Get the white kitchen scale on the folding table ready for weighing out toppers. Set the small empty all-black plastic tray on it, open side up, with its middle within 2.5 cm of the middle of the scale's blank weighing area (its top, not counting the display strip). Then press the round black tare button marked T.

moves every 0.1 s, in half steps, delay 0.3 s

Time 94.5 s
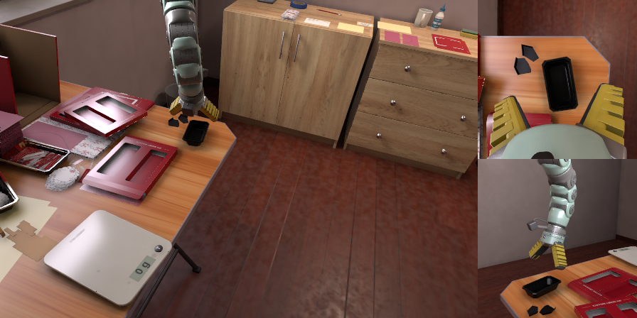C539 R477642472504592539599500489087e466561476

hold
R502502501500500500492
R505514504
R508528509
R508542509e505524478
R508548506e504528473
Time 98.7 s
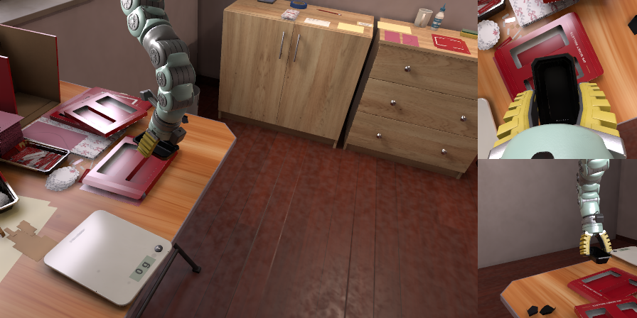C539 R456639425465592520548500588056e453565440

R474492433500460503500e484486453
R478492431499460502500e484484456
R480492430500458500500
R480492430500458500500
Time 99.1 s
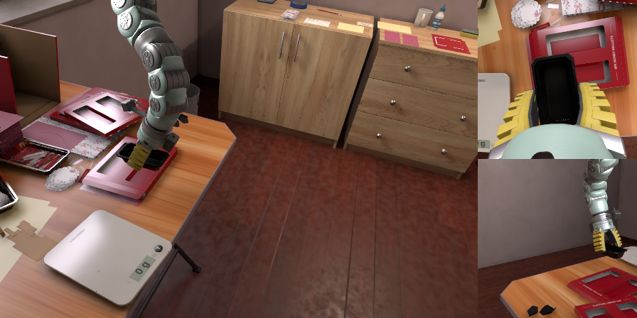C539 R451637412460591509520499598056e451563431

R480492430500460500500
R482494429498460499500
R484494428500460500500
R482494429499458502500
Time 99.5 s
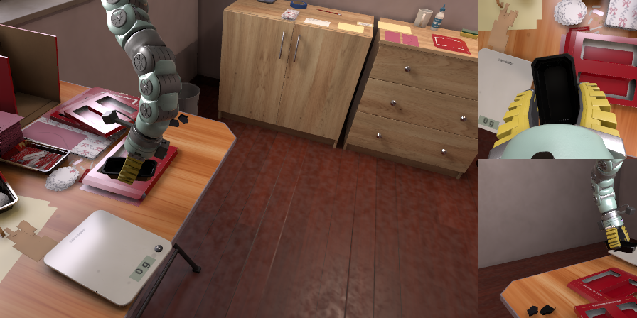C539 R446636397459591497492499600056e449561423

R485492429499458502500
R484494433500460500500
R487496433500460500500e505498478
R488496432497458500500e509502482
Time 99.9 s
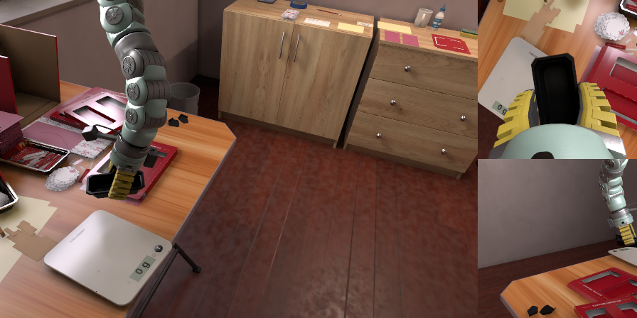C539 R444635383461591485463500593056e448559416

R492498440497460500500e512504482
R489498447499466502500e513502480
R493500461500474500500e514504483
R499500469500480500500e514504486
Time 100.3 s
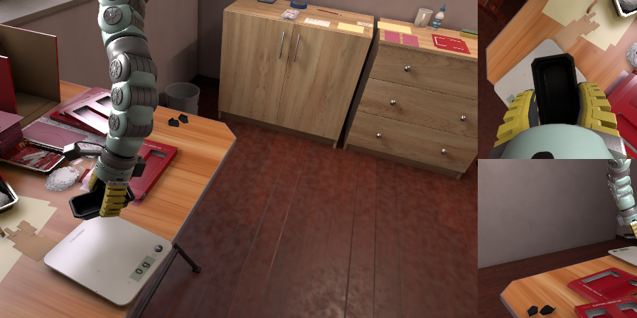C539 R441634368467591474438500579057e450558411

R495500483500488500500e509504492
Re504502498
hold
R499502502
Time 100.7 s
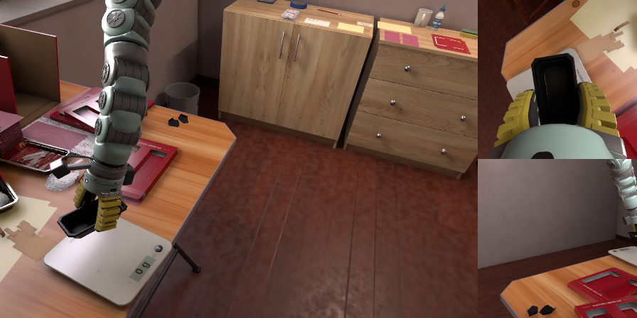C539 R440634361472591469426500567057e453559408

hold
R500506500e500506500
R500520500e500520500
R500536500e500536500
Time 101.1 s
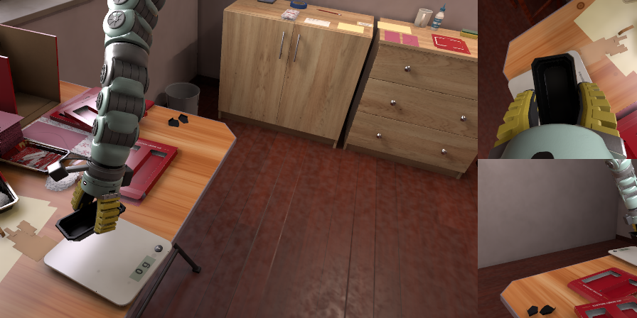C539 R440634360472591468425500566056e453559408

R500550500e507548498
R500554500e511550496
R502550501e508548496
R503540500e497540500
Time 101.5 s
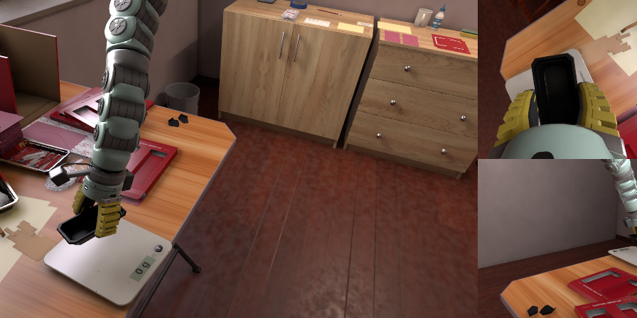C539 R440639360472591468425500566056e454565407

R500524500e485530506
hold
hold
hold
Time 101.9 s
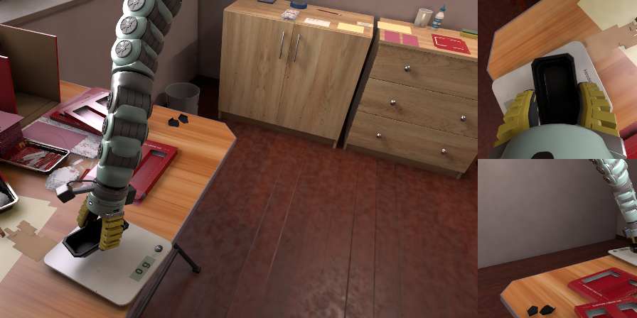C539 R440649360472591468425500566057e454574408

hold
hold
hold
hold
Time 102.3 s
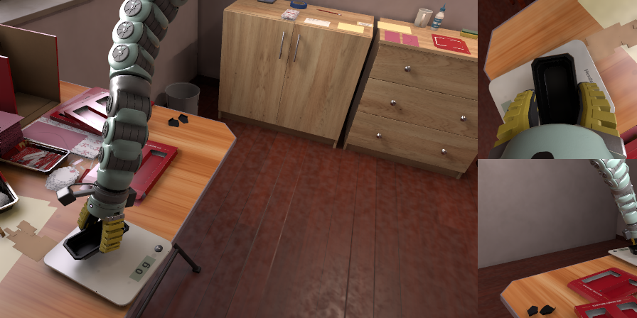C539 R440649360472591468425500566056e453574408

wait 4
R503508500
R507516498
R508520499
R510518500
R503516503
R503512500500500500522
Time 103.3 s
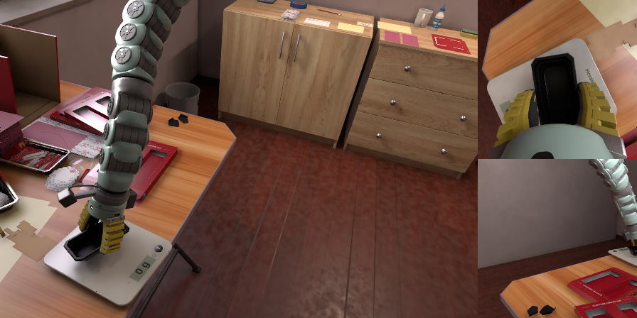C539 R441651360472591468425501566056e457576406

R502508501e518504491
R502506501e505504497
R502504501502498501500
hold
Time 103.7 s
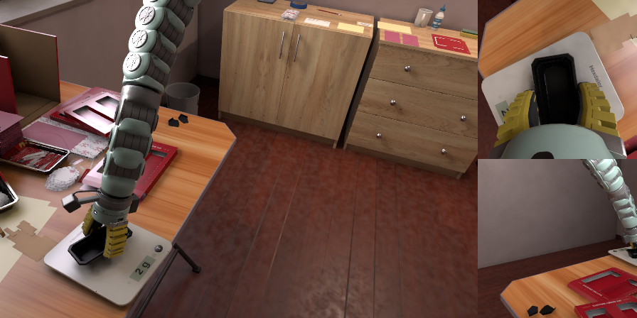C539 R441654360473591468425501566057e462577405

hold
hold
R500500500
hold
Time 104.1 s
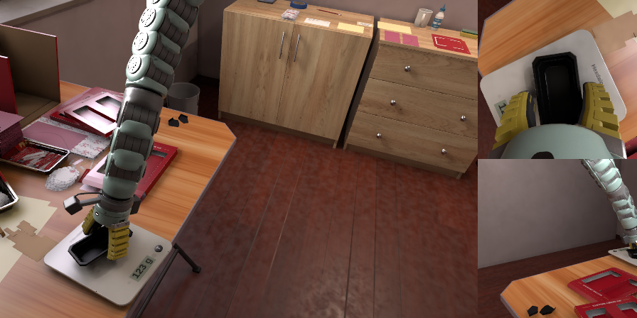C539 R442654360472591469425500566075e462577404

hold
R497490497498502499500
R498476496498500499460
R505462497499496502460
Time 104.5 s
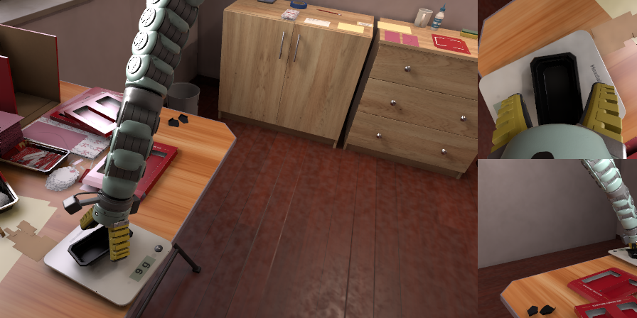C539 R441654360472591469425500566079e462577404

R521458499498492499460e445474520
R545462498498486496500e463472511
R569472497499476494500
R590484493498470493460
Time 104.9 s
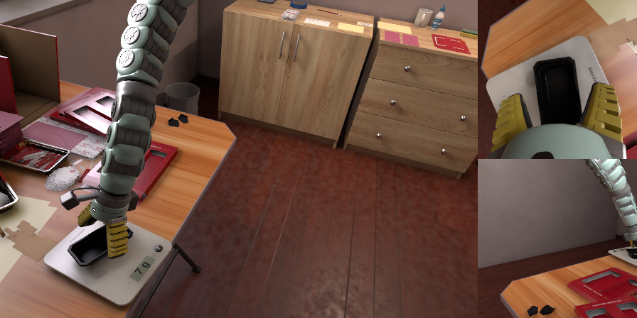C539 R442649359472590467424500565080e453574408

R594494491495468493460
R590506493495468493460
R587516493498470493460e539522503
R571526495499476494460e543528504
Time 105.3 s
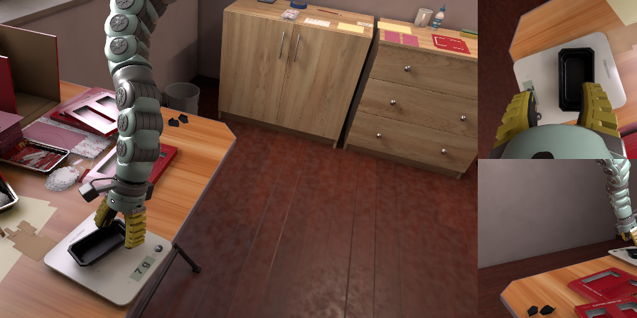C539 R456644359481590462414504551054e453572409

R553532494498482496463e543528504
R527534499497488497500e535524505
R512530502
R503516503
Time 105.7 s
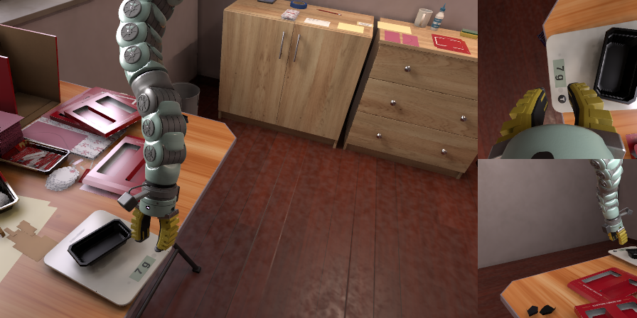C539 R472647358492590457406508534025e461577410

R500506503
R500500500500500500500
hold
hold
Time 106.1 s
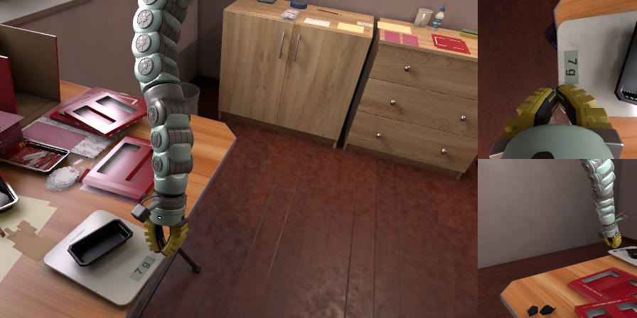C539 R475652358495590456405509531000e465579410

R498504499
R497510500
R499512502
R497512503
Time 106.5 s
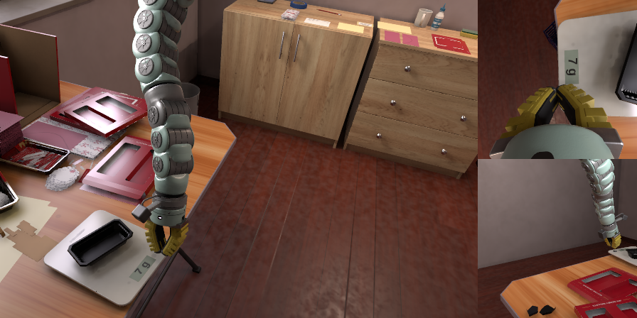C539 R475652358495590456405509531000e465579410

R497510503
R500508500
hold
hold
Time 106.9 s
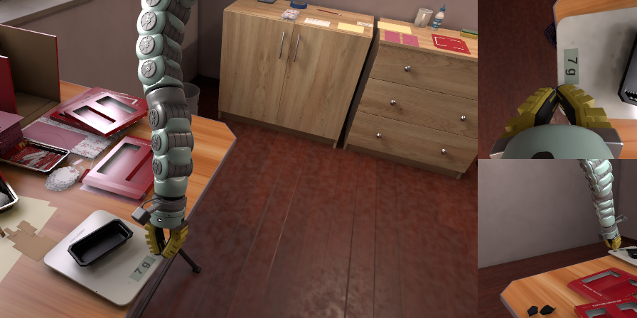C539 R474655358495590456405509531000e467580410

hold
R500490500
R500478500500500500540
R500466500500500500540e472492513
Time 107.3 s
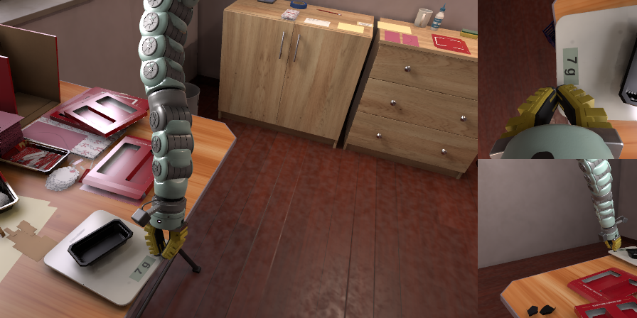C539 R474655358495590456405509531000e468580409

R499458502500500500540
R500448503500500500540
R501444506500500500540
R501446508501500498540
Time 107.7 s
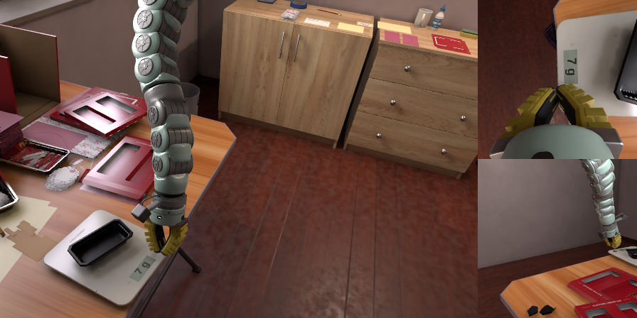C539 R474650358494590456405509531000e462578412

R502450510501500498540
R501460511500500500540
R501466511500500500540
R500476510500502500540
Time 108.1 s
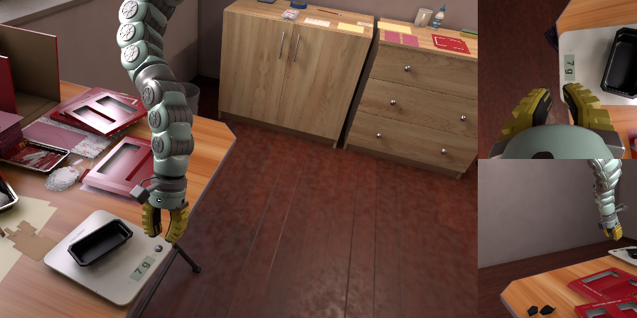C539 R475639359495590456405509530029e456573414

R502480507500500500537
hold
hold
hold
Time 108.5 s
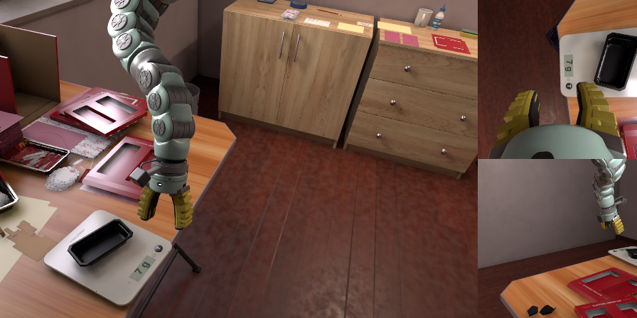C539 R475632362494590456405509531063e453570415

hold
hold
hold
hold
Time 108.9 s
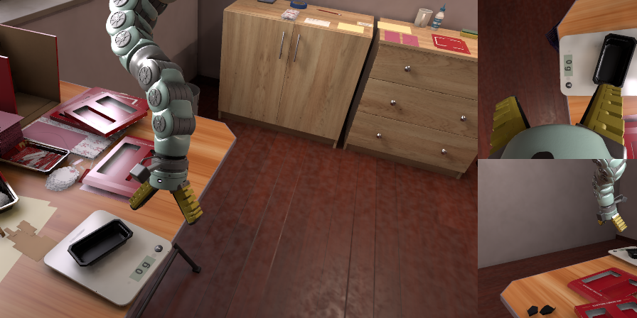C539 R475632362494590456405509530087e453570415

hold
hold
hold
hold
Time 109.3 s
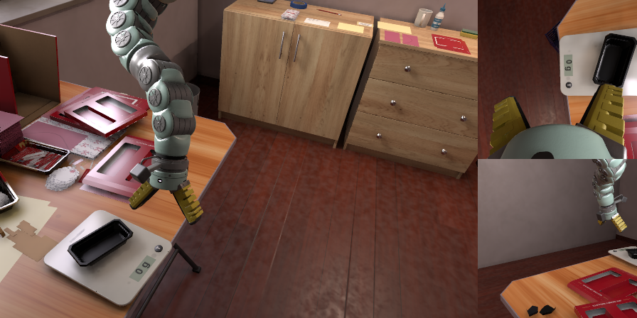C539 R475632362494590456405509530087e453570415

hold
hold
hold
hold
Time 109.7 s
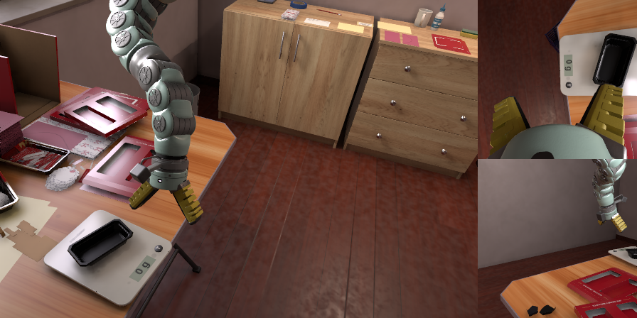C539 R475632362494590456405509530087e453570415

done
